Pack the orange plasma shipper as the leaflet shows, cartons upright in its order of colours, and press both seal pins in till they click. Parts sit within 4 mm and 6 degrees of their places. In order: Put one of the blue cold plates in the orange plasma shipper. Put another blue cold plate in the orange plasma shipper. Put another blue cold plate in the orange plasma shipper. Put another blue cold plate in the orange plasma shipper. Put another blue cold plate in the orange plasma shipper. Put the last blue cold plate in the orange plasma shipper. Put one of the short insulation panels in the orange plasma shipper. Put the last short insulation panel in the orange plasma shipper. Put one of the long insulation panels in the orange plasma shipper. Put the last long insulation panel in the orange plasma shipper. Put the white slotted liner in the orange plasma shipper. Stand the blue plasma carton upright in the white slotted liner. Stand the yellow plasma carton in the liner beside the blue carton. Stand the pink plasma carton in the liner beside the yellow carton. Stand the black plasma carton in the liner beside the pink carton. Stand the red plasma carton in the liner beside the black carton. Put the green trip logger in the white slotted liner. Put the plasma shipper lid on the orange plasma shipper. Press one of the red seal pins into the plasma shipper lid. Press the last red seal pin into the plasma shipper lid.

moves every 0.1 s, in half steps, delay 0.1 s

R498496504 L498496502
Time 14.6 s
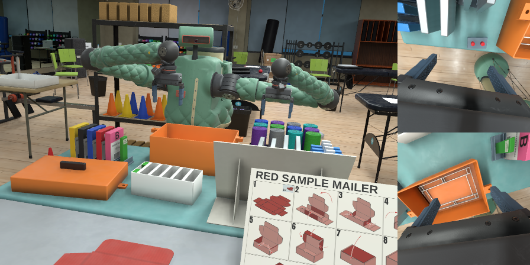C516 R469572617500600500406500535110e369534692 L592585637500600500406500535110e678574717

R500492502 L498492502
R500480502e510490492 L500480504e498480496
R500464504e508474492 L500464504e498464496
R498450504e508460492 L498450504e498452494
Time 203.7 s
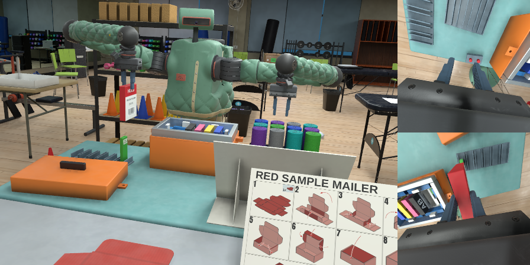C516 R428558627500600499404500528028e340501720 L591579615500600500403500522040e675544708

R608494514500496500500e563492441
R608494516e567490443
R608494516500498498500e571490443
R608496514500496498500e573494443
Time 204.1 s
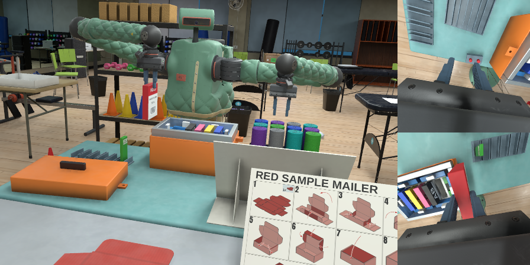C516 R452557630499600500403499526028e353497709 L591579615500600500403500522040e675544708

R610498514e579494444
R606504514500496500500e579498446
R584532512e565514451
R562562509
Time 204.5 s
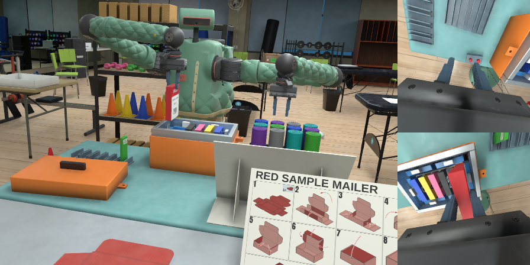C516 R476558632500600500403500523028e368495699 L591579615500600500403500522040e675544708

R530578507
R506576504
R496554504e508534482
R498534506e510520486
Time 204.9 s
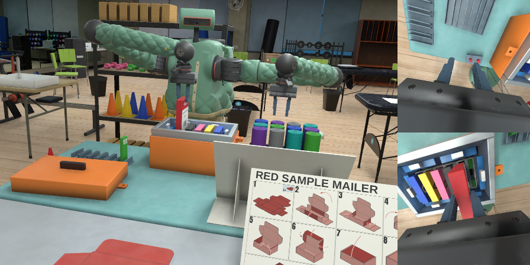C516 R484576633500600500403500523028e373503692 L591579615500600500403500522040e675544708

R500512504
hold
hold
hold
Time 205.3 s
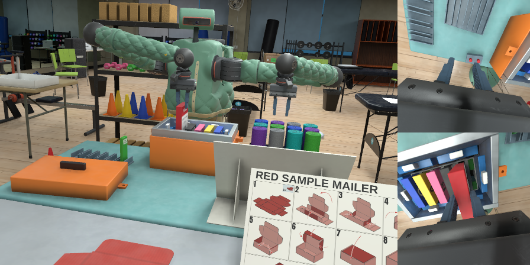C516 R484579633500600500403500523028e373504691 L591579615500600500403500522040e675543708

hold
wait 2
R498494504
hold
hold
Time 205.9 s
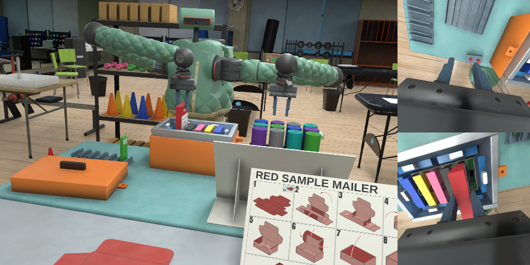C516 R484579633500600500403500523028e373504692 L591579615500600500403500522040e675544708

hold
R500502502
R500512502498500500500
R500518502
R500520502
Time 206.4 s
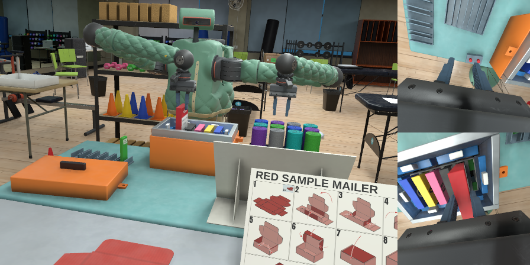C516 R484581633500600499403500523028e373504691 L591579615500600500403500522040e675544708

R498530502
R498542502
R498550502e510534484
R500556504e514534482
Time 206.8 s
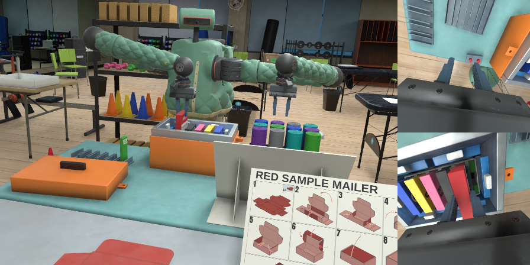C516 R484590633500600499403500523028e373509690 L591579615500600500403500522040e675544708

R500552504e514536482
R498542504e510530486
R498530504
R498518504
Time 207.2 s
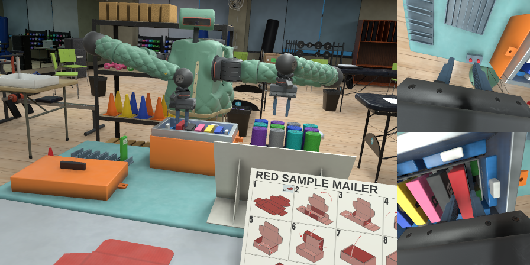C516 R484601633500600499403500523028e374514688 L591579615500600500403500522040e675544708

R498506502
hold
hold
R500498502500500500510
R500498502500500500505
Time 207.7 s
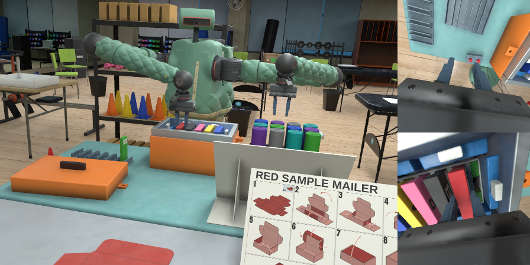C516 R484603633500600500403500523028e374516687 L591579615500600500403500522040e675544708

hold
hold
R498498502
hold
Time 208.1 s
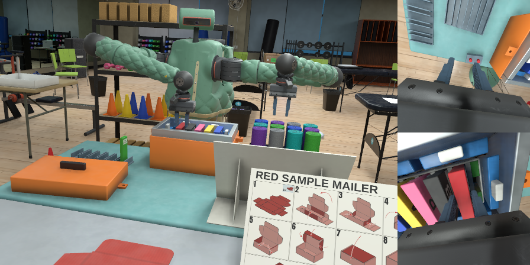C516 R484604633500600500403500523033e374516687 L591579615500600500403500522040e675544708

R498494504
R498480504
R494462502
R480438498500496500500
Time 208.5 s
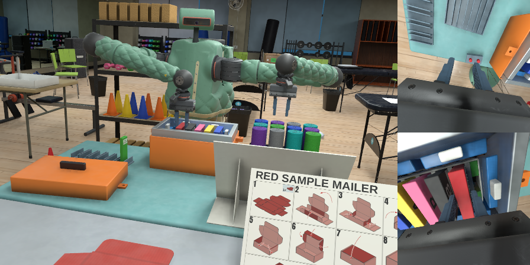C516 R484601633500600500403500523033e374515687 L591579615500600500403500522040e675544708

R466426493500492500524e482474518
R454438491500480500500e476482520
R448464491500468500500e474502515
R446484489500464500500e474516511
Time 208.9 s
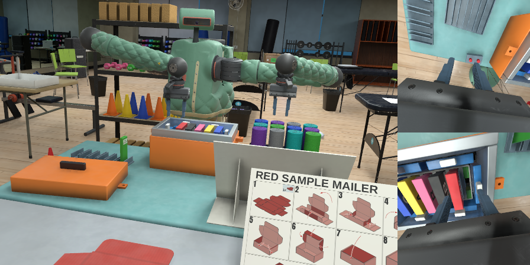C516 R476588631500600499401500512057e369510692 L591579615500600500403500522040e675544708

R442490487500462500500e470518513
R442496487500462500500e472518513
R442498489500464500500
R442502489500464500500
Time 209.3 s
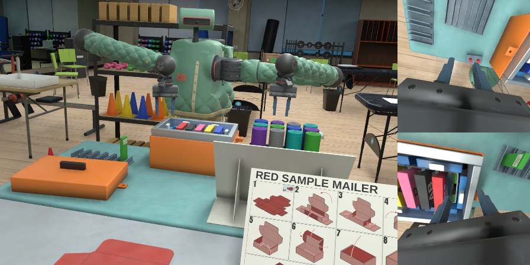C516 R464587628500600500402500483057e360512697 L591579615500600500403500522040e675544708

R442504489500462500500
R442510489500462500500
R444512489500464500500
R444514489500462500500e482522510
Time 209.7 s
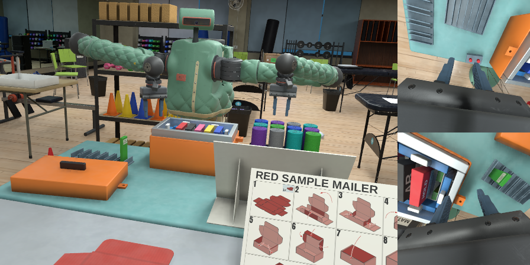C516 R451589625501600500410501456057e352516702 L591579615500600500403500522040e675544708

R446518489498462500500
R446522489498462502500
R448524489500464502500
R450526491500464500500
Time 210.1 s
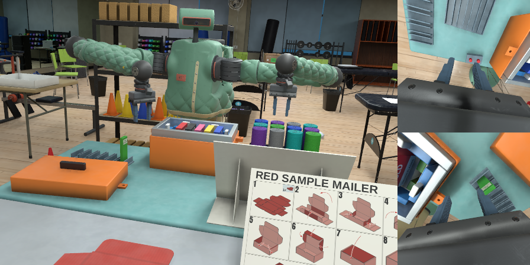C516 R440594622500600500427500431057e346521706 L591579615500600500403500522040e675544708

R450528491500464500500e486526508
R448530491500462500500e488526506
R450526491500462500500e490528504
R456524491498466500500e492524504
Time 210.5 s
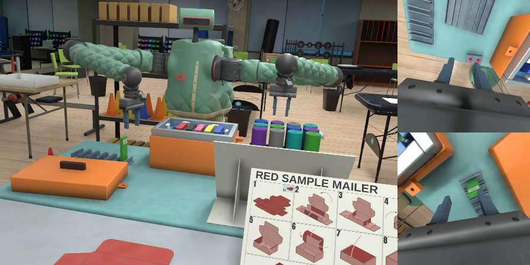C516 R427602619500600501453501412057e341527710 L591579615500600500403500522040e675543708

R464522493498472500500
R472514495500480500500
R482508498500488500500
R492502502
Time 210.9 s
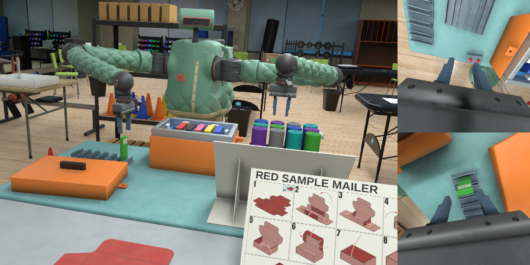C516 R422605617501600500467501406057e339530711 L591579615500600500403500522040e675544708

hold
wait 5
R500498502
hold
hold
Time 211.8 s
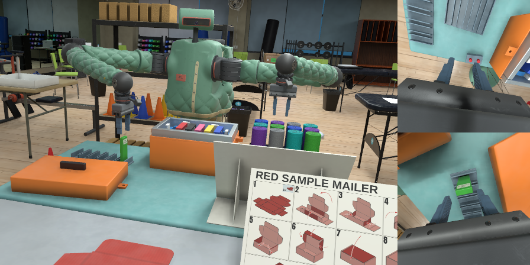C516 R421606617501600500468500405057e338530712 L591579615500600500403500522040e675544708

R500496502
hold
R498502502
R498514502
R498526500500498502500
R500538500
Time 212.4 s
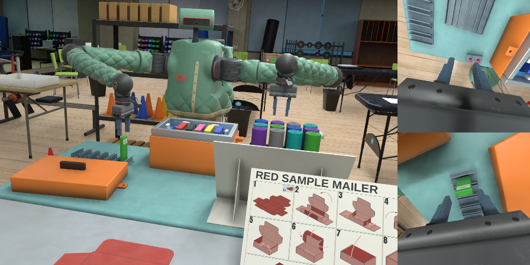C516 R421608617500600500468500405057e338531711 L591579615500600500403500522040e675544708

R500538502
R498526504
R498510504
Re508504490
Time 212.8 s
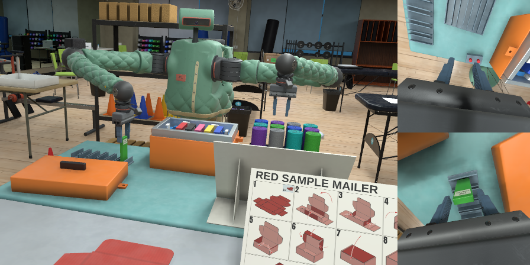C516 R421615617500600500468500405057e339535710 L591579615500600500403500522040e675544708

R500498502
hold
R500500502500500500460
R498498502500500500460
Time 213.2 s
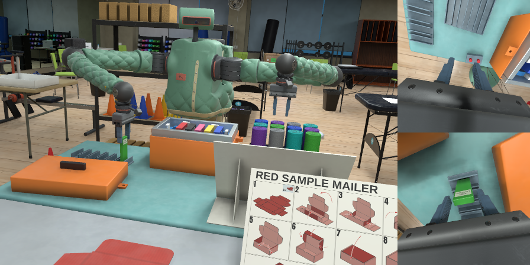C516 R421616617500600500468500405057e339535710 L591579615500600500403500522040e675543709

R498498502500500500460
R498496504500500500490
R500496504500500500490
R500498502498500500490
hold
